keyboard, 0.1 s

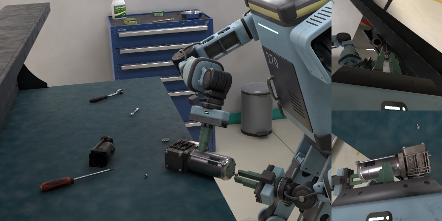R 80 612 1331, -26 90 -35, -82 -2 57, 0. L 190 697 1294, -81 -1 59, -54 41 -74, 15. Base. Camera 697, -2 34 94, 100 5 0

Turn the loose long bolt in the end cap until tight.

L> r1 w1 i10 l7 z6
